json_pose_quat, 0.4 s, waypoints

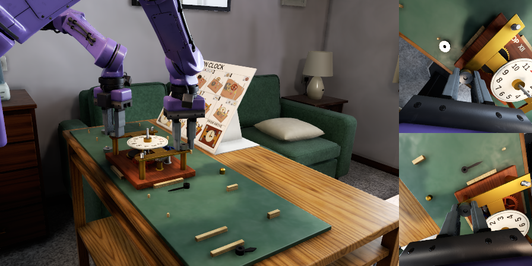R 519 -111 893, 0 0 -100, -97 25 0, 26. L 402 77 893, 0 0 -100, 53 -85 0, 27. Base. Camera 109 -820 1179, 52 80 -30, 84 -54 3
{"right": {"position": [0.519, -0.111, 0.893], "rotation": [0.001, -0.612, 0.791, 0.000], "gripper": 0.026}, "left": {"position": [0.402, 0.077, 0.893], "rotation": [0.000, -0.962, -0.274, 0.000], "gripper": 0.027}, "base": [0.000, 0.000, 0.000]}

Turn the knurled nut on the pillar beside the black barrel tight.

{"right": {"rotation": [0.001, -0.630, 0.776, -0.001], "gripper": 0.040}, "left": {"position": [0.401, 0.077, 0.893], "rotation": [0.000, -0.962, -0.273, 0.000], "gripper": 0.040}}
